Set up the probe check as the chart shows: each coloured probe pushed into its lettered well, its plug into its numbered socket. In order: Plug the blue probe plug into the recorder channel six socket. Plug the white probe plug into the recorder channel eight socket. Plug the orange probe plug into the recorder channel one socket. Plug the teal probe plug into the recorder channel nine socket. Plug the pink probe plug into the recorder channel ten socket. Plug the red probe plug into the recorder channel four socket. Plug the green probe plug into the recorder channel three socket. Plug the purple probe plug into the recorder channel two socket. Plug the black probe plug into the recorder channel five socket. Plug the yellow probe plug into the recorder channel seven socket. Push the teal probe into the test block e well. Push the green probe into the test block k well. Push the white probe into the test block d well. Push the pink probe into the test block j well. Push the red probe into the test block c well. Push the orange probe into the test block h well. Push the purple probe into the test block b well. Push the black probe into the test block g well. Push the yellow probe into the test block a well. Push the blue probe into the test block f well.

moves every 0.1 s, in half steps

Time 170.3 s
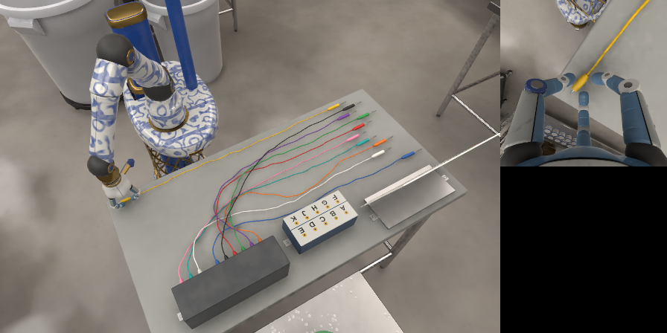C556 R376777404495599509558510419029t500477646i520511646m480511647e402653445

R499512501t500501500i499499500m503498500
R499508501t500504501i497498501m503498501
R499506501t500502501i498499501m502499501
Rt500504501i497499501m503498501
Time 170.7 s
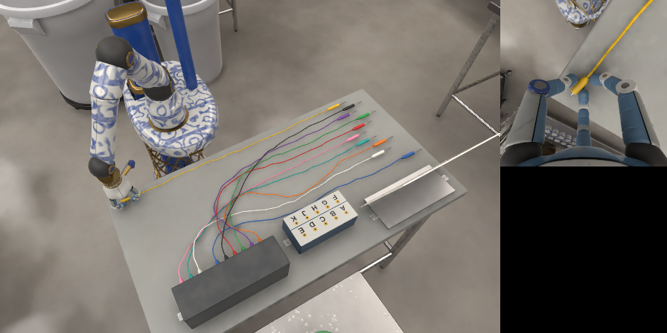C556 R376779404495599509558510419021t500481647i517509646m485509646e402654444

Rt500505500i496498500m503498500
Rt500505500i496498501m503498501
Rt500500499i496498500m499501500
Rt500507497i494497497m506496497
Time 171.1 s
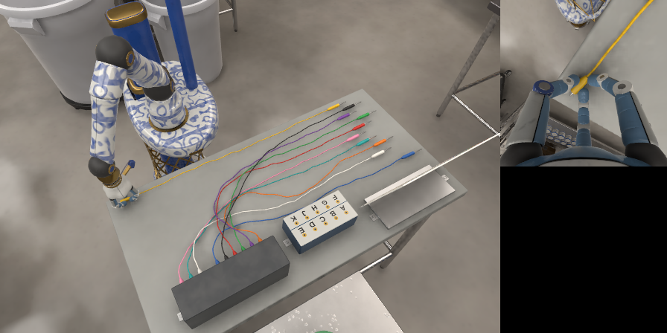C556 R376778404495600509558510419015t500484647i514508647m487507647e402653445

Rt500516491i483490488m518490488
Rt500525486i474485480m527484480
Rt500526484i476484480m524484480
Ri480484483m518483484
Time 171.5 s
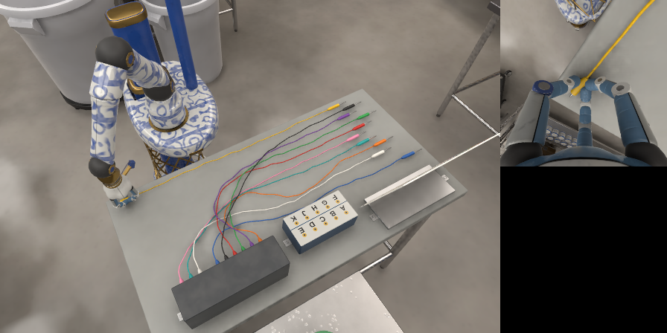C556 R376779404495599509558510419006t500486646i507507643m495507643e402654444

Ri481483484m517482485
hold
Rt500524485m516481484
R501488499500496500500
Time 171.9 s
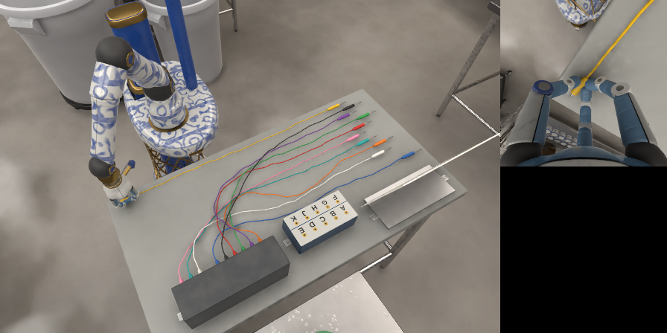C556 R376779404495599509558510419005t500486646i507507643m496507643e402654444

R506466497499488499500i482482483
R522454485496476498500
R546460468494462500500t500525485i482482484m515480484
R571476450493454498500
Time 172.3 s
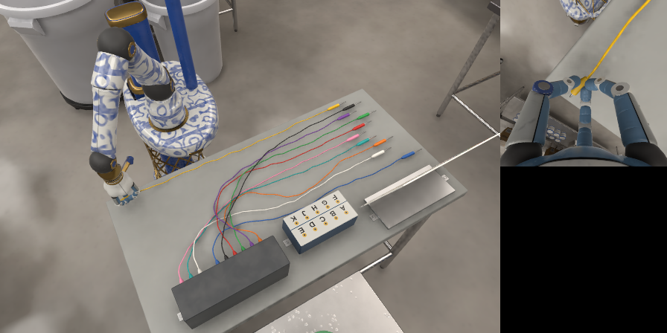C556 R380771401494600506571508430005t500486646i507507643m496507643e403650450

R589488440493448498500
R596496436493446498500i483482485m514480485
R599498433492446497500
R600496432492446497500
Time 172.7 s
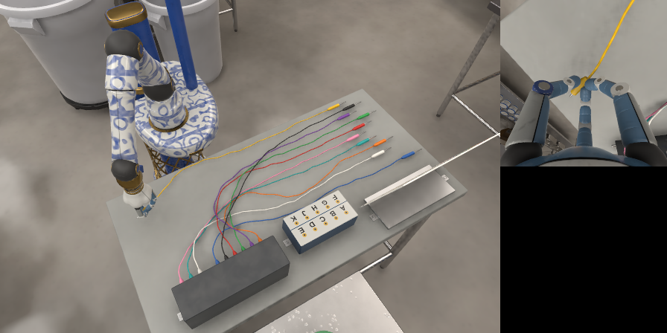C556 R400770387494600498592505461005t500486646i507507644m495507643e408652447

R599496433492446497500i484481485m513479485
R599498433492446497500
R597498431490446495500
R597498431490446495500
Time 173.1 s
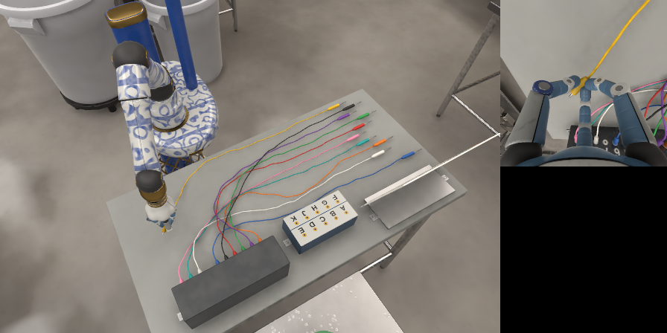C556 R421769373498600492600502500005t500486646i507506644m495506643e413656441

R599496430490446495500t500525484i486481485m512479485
R597498431492446497500
R595498431492446497500
R582500435492454497500t500526484i486481486m511479486
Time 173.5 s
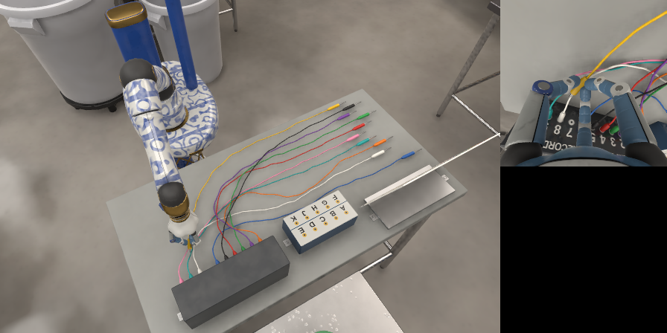C556 R439768360503599487594502533005t500486646i507506644m495506643e417664432

R562502443493466495500
R543506452494476497500
R530508456496484498500i487481486m510478486
R521506464496490498500
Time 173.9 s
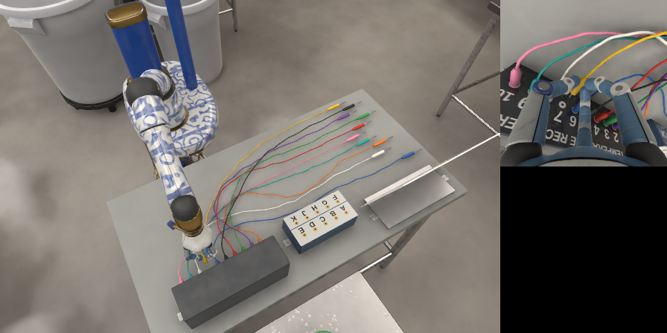C556 R452769347508599485583502555005t500485646i507506644m495506643e420673424

R511502479
R502500493i488481487m509478487
R500498497499500499500
hold
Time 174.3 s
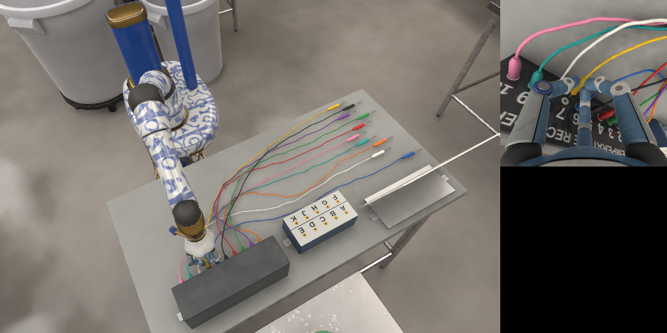C556 R453770344509598484582502557005t500485646i507506644m495506643e420676423

hold
Rt500526483i489480487m508478487
R500500500
hold
R502500496
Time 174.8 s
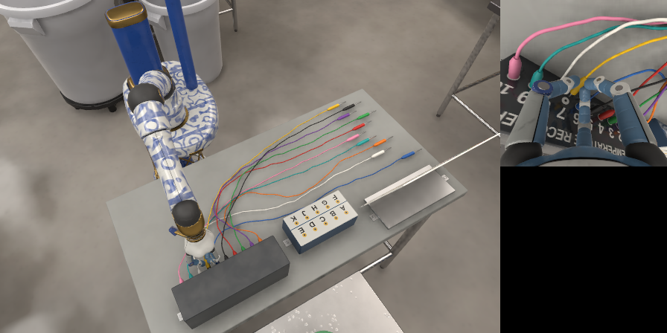C556 R453770344509598484582502557005t500485646i507506644m495506643e420676423

R505496490t500527483i490480487m508479488
R508498488497498500500
R509502489
R507504490
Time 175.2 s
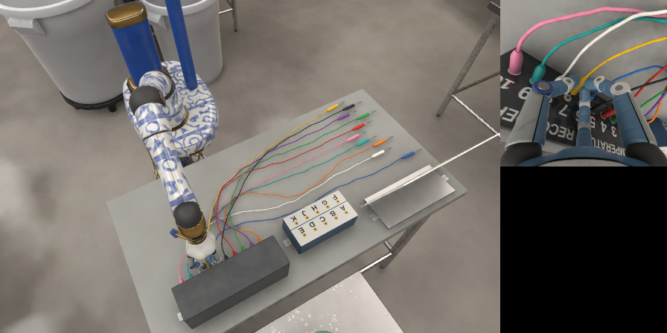C556 R455769342509598483582503558005t500485646i507505644m495505643e421677422

R505500490499500499500
R502496493
hold
hold
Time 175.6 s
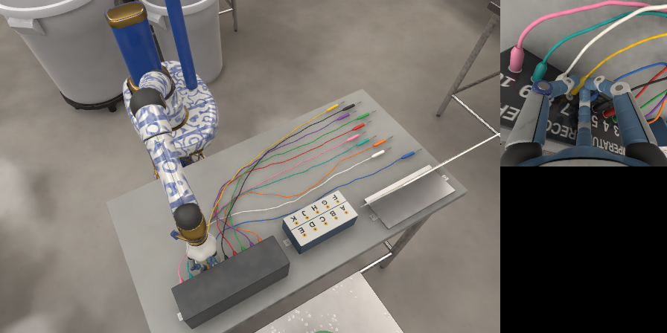C556 R455769341510598482582502558005t500485646i508505644m495505643e421678421

R501494499496500498500t500531478i486478484m511478485
R501488499494500497500t500533476i484477482m513476483
R502486496493500495500t500532477i484477481
R502488496490500495500m513475482
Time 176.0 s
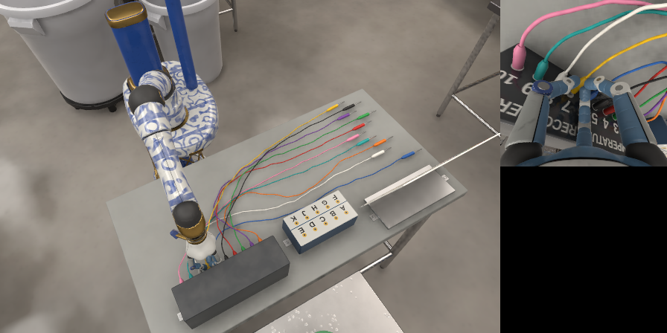C556 R455768341511597480582503558005t500485646i507505644m495506644e420676422

R503490494490500495500
R505492493492500497500i484477482
R506494492494500497500
R506496492
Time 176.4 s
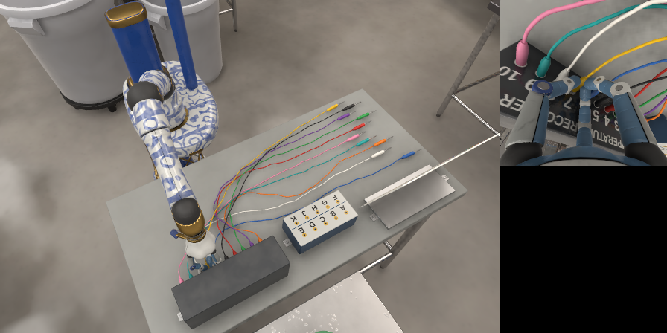C556 R456767340513596476582504557005t500486645i507505644m495506644e420675423

R504496496497500497500
R503496497496500498500
Ri485476482m512474482
hold
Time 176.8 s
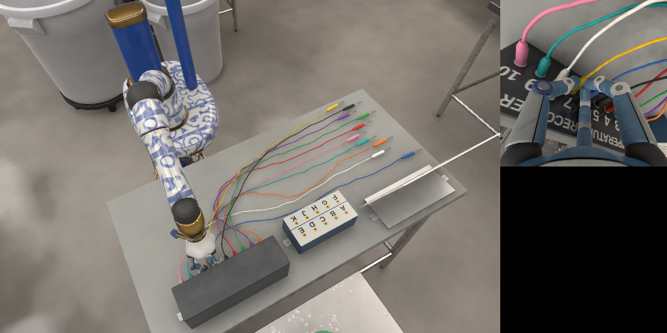C556 R456768340513596475582504557005t500486645i507505644m495506644e420674424

hold
R501496499t500517491i491488492m507486492
R501498499t500501500i499500500m500500499
Rt500499500i501500500m499501500
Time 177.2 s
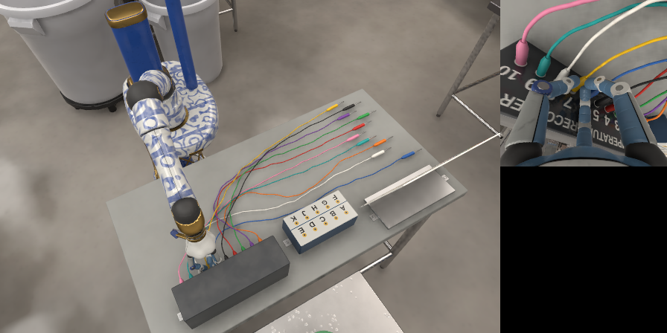C556 R456767340513596474582504557007t500484646i508506644m495506644e420674424

Rt500499500i501501500m498501500
Rt500498499i502500499m498501500
Rt500498499i502500499m498501500
Rt500497499i503501499m497502500
Rt500498500i503501500
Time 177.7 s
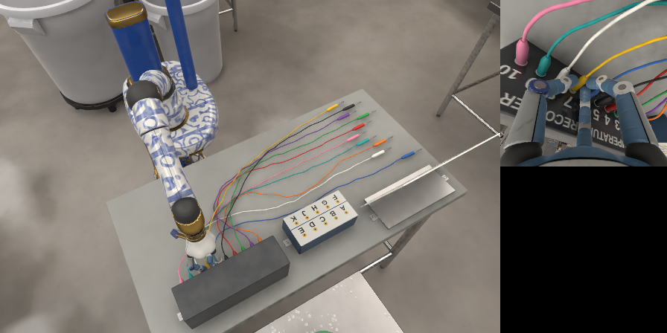C556 R456767339514596474582504557011t500482645i510507643m493507644e419674424

Rt500500501i501500500
R500500500499500499500t500502500i500500501m497501501
R500504503489500494500m496501501
R497508506481500488500
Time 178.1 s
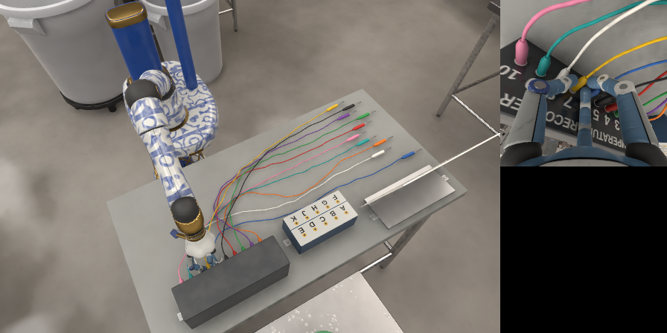C556 R456768339515595472582504557013t500482646i512508644m492509644e419672425

R497506506485500490500m499500500
Rm501500500
Rt500501500
Rt500498501i505501502m497499502
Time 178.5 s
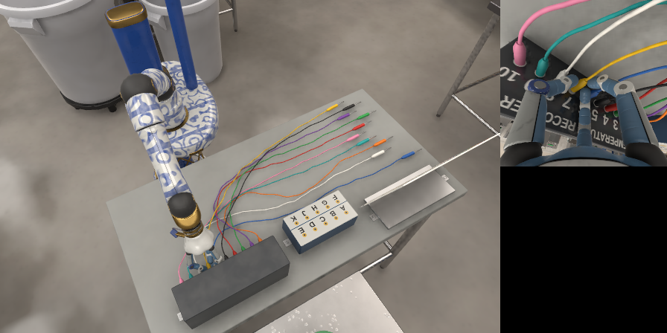C556 R456768340520591464582505557014t500482645i511508644m490509644e416670426

Rm499497502
Rt500498501
Rm502497501
Rm504498500
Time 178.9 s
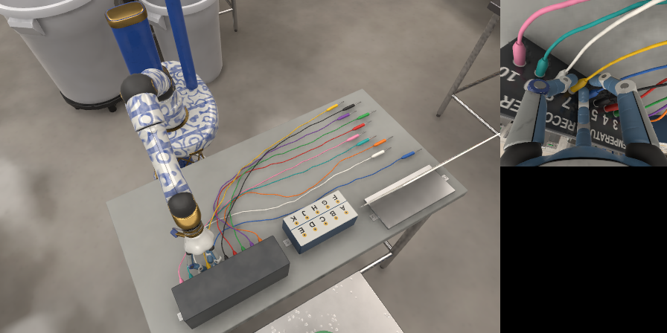C556 R456768340520591464582505557018t500481646i516509646m489507647e416670426

Rm502499500
Rt500511495i487492493m513492491
Rt500522488i474485482m525485479
Rt500530481i467481472m533480468
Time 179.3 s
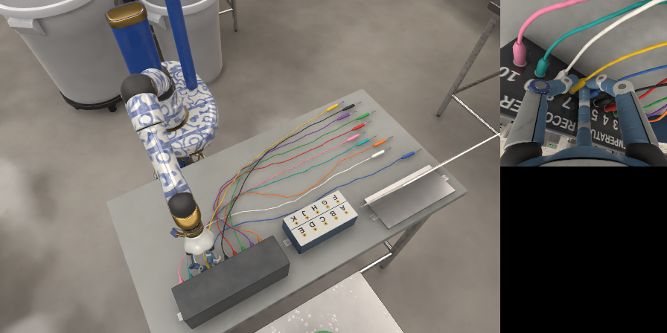C556 R456768340520591464582505557007t500483645i508506642m496505643e416670426

R503498500i475484478m526481474
R504496499i476484480m526481475
R509494495
R510496490i477484480m525481476
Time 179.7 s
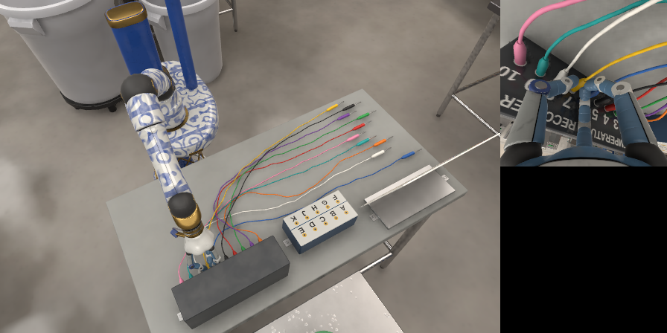C556 R456768340519591465582504557005t500483645i507505642m497505643e417670426

R512496486499500501500
R513498485
R512498486i476483479m523480476
hold
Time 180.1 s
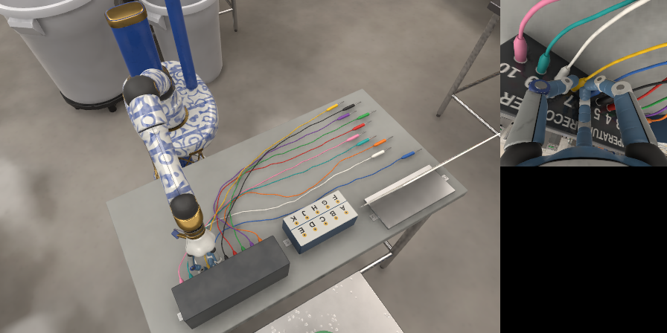C556 R457768338518592465583505556005t500483645i508505642m497504643e418672425

hold
R503498497497498497500t500522487i481487485m518484483
R499496501t500508496i493495496m507494495
R497496506496500498500t500499500i501500500m500501500
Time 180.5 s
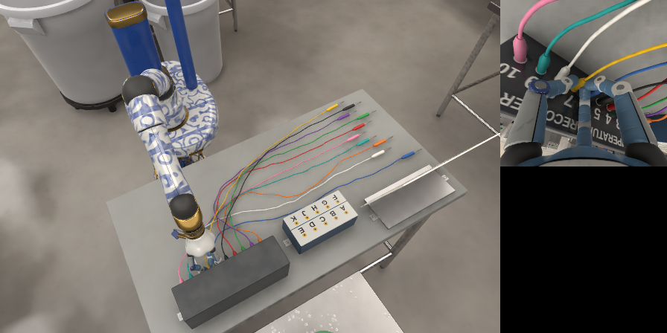C556 R457768338519591464582505556005t500483645i508505642m497505643e417671426

R495498507t500499500i501500500m500501500
R495498507t500499500i502501500m499501500
Rm500500499
hold
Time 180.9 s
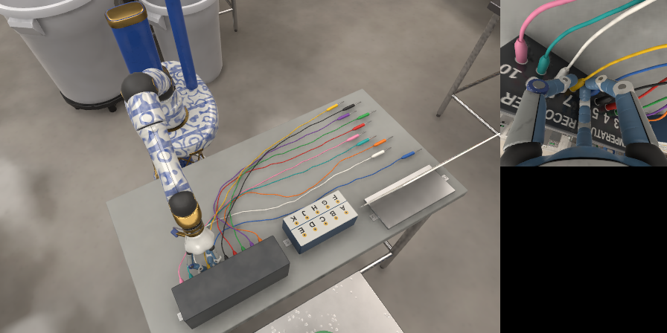C556 R456768339519591463583505556010t500481646i510507643m495506644e417670427

hold
hold
R491476519500494500500
R486456543500486503500
R495446571500472508500i501500501m497501501e484446553
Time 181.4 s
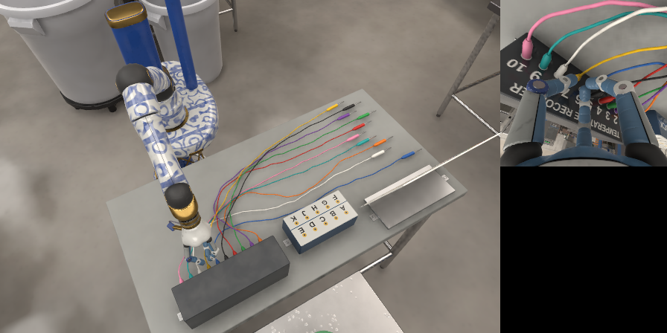C556 R454762345521591464579507561010t500481646i510507643m495506643e414665431

R511454588502460514500t500497500i506503502m489505502
R527464603502450517500t500497501i508504503m487505503
R536474609502444517500i508504503
R543478611504442519500m494502501
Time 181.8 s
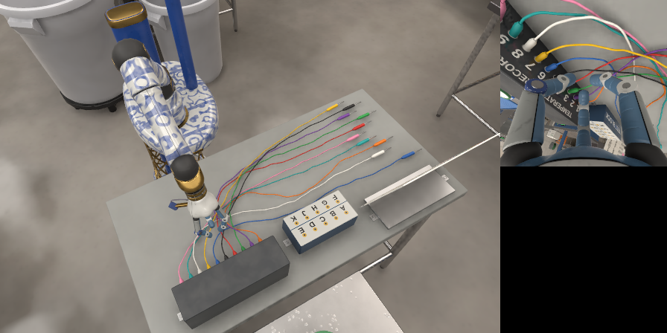C556 R460755367521593471551515585026t500478646i518510646m483510646e412655443

R543478611504442519500
R543478611504442519500m498501500
R543478611504442519500i501501500
R544480612504442519500
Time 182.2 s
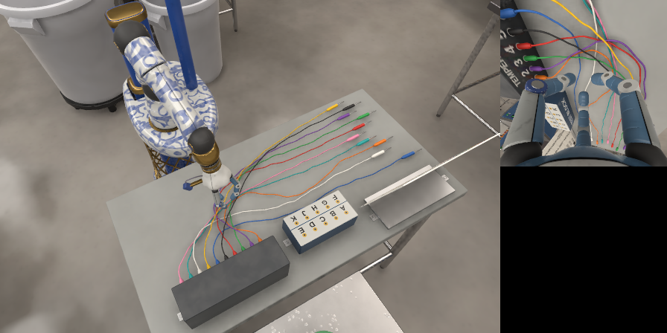C556 R468751387519596479515518597029t500477647i519511646m481511646e413649453

R544480612504442519500
R543478611504442519500
R543478611504442519500
R543480608504444519500
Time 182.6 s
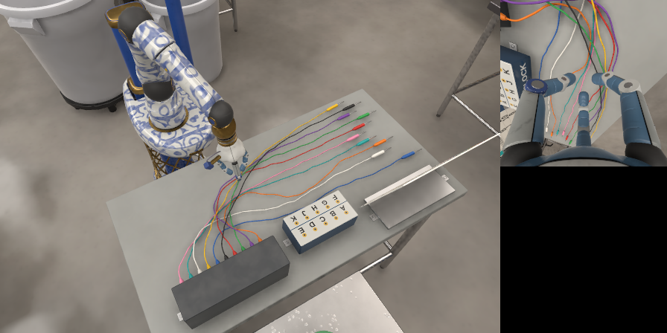C556 R478747413511599488468515593029t500477647i520512646m480511646e415645463

R540482602502448517500
R531484580502460514500
R522490556503472509500
R512494527501484504500
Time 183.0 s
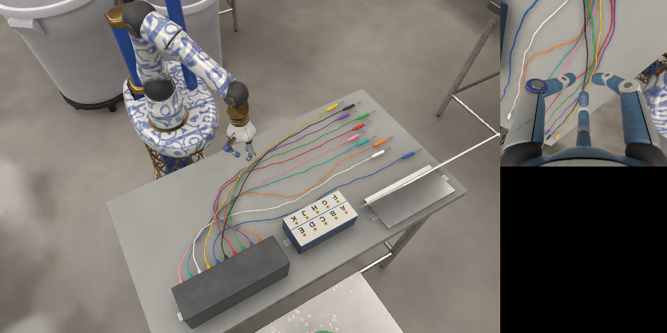C556 R484744428505599490444511582029t500477647i520512646m480511646e418644468

R504498510
hold
hold
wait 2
B500501500
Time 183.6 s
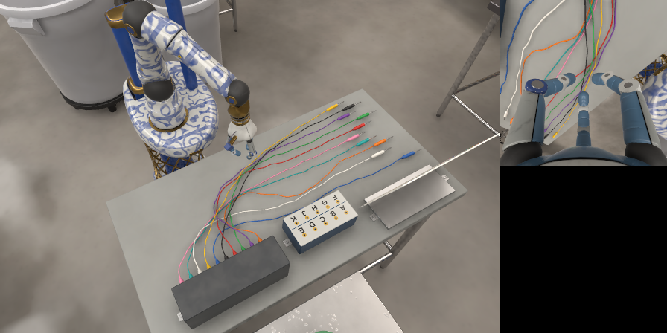C556 R484744429505599490443511581029t500477647i520512646m480511646e418644468

B500505500
B500510500
B500516500
B500521500
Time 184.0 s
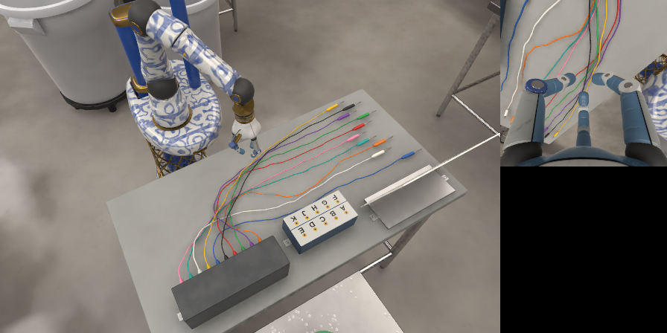C556 R488744431505599491443511581029t500477647i520512646m480511646e421644470

B500527500
B500532500
B500536501
B501540501
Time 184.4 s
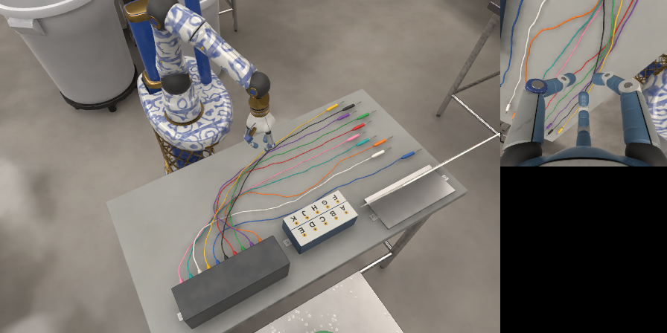C556 R501744438505599490443511581029t500477647i520512646m480511646e432644476

B501544500
B500547500
B500550501
B500552501
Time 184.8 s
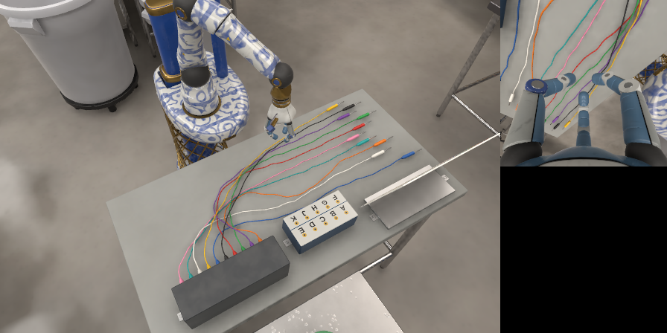C556 R518744447505599490443511581029t500477647i520512646m480511646e450644485

R501500499 B500554500
B500554500
B501554501
B501553501
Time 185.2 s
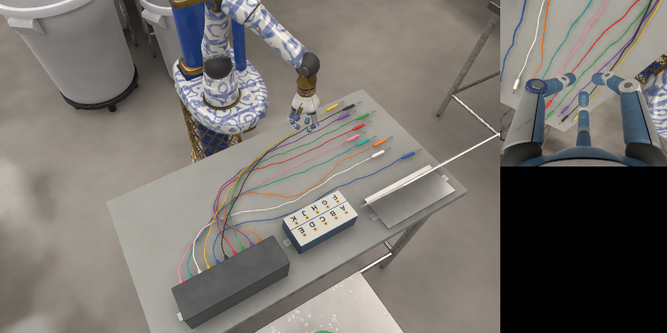C556 R539744458505599490443511581029t500477647i520512646m480511646e470644496

B500552501
B500551500
B500549500
B500546500
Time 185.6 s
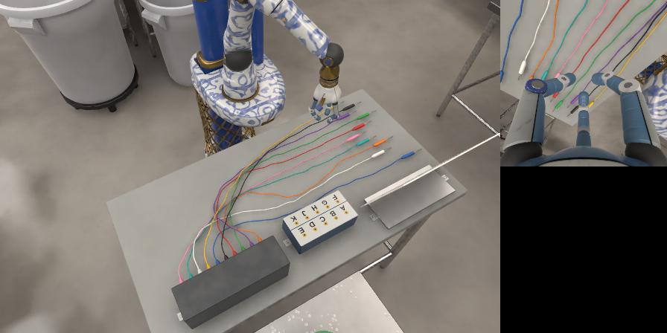C556 R558744468505599490442511581029t500477647i520512646m480511646e489644506

B500542501
B500538501
B500534500
B500529500
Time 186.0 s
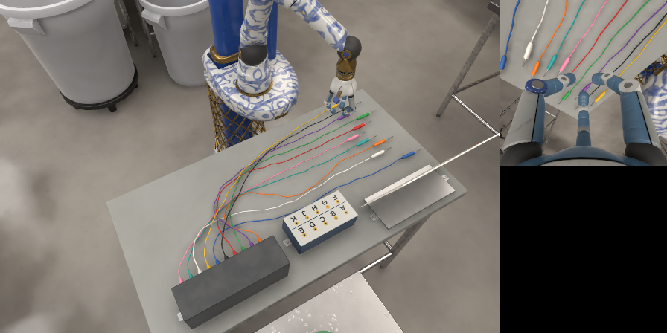C556 R571744475505599490442511581029t500477647i520512646m480511646e503644514

B500524500
B500518501
B500513500
B500507500
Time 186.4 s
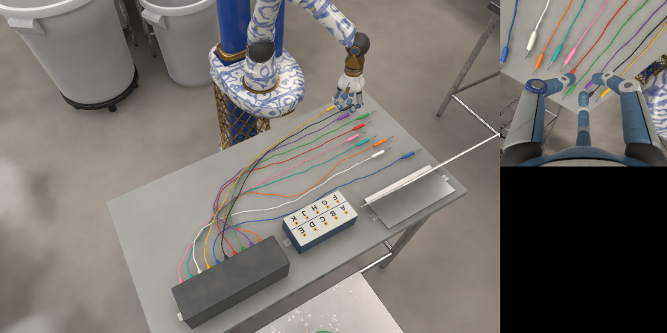C556 R577744479505599490442511581029t500477647i520512646m480511646e510644518

hold
hold
hold
hold
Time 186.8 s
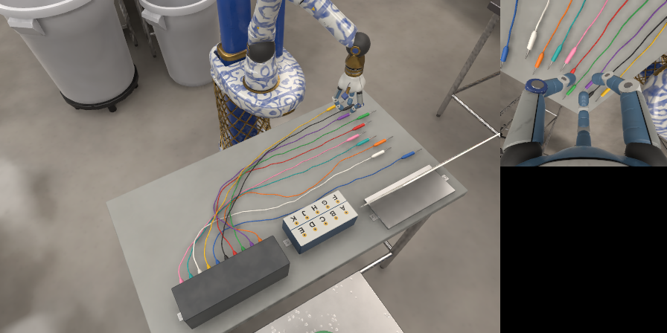C556 R578744479505599490442511581029t500477647i520512646m480511646e511644518

hold
hold
R515504484
R532512464
R549526447
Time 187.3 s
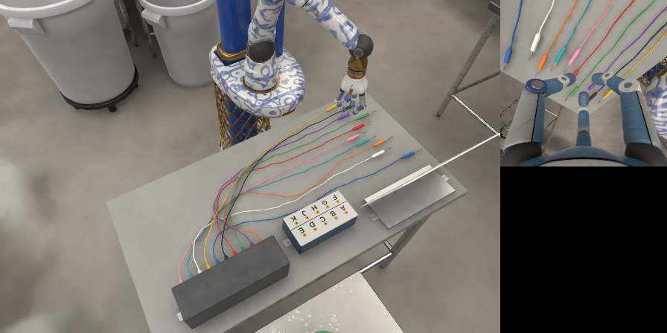C556 R581745475505599491442511581029t500477647i520512646m480511646e513646513

R556538437
R556552440500502500500
R550560448
R537556469
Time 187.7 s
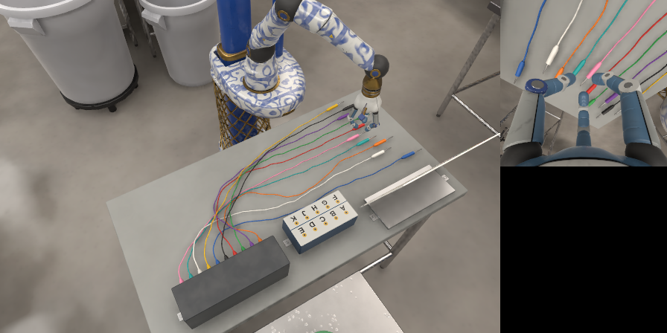C556 R590753464504600492443509582029t500477647i520512646m480511646e523656497

R525546488
R517536503
R514532509
R508520509
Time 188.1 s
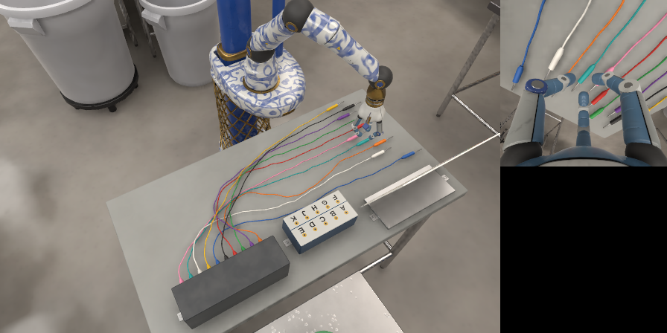C556 R596764462505599491443510582029t500477647i520512646m480511646e528661493

hold
hold
hold
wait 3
R503500500
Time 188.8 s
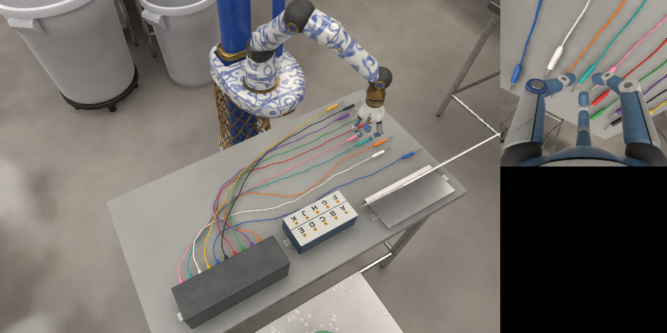C556 R596764463505599491443510582029t500477647i520512646m480511646e528661493

hold
hold
hold
R491518503
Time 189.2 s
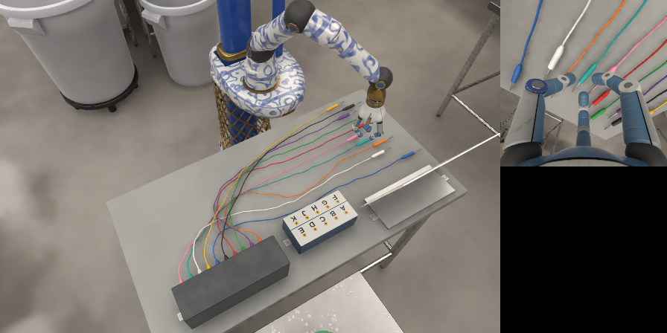C556 R597764463505599491443510582029t500477647i520512646m480511646e529661493

R486538505
R483548505
R486548505
R491540503
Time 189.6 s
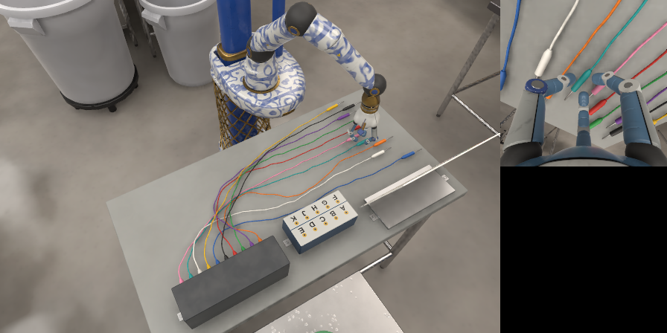C556 R594773464505599491443510582029t500477647i520512646m480511646e530663491

R496530501t500502500i499499500m501499500
R497520500t500504498i495497498m505497498
R500514500t500502500i499499500m501499500
R501508499t500504501i497498501m503498501
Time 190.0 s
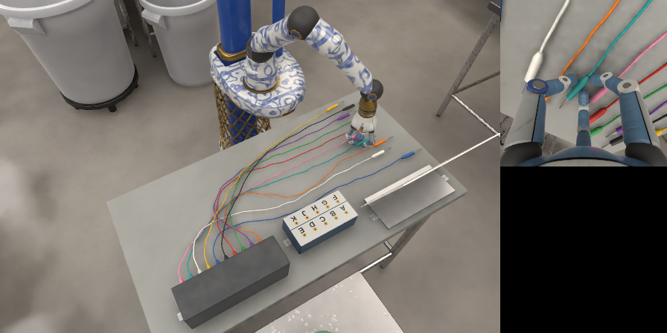C556 R593779464505599491443510582023t500480646i517510645m483510645e531665490

R501506499t500503501m502499501
Rt500504500i498498501
Rt500506500i496498501m503498501
Rm503498501
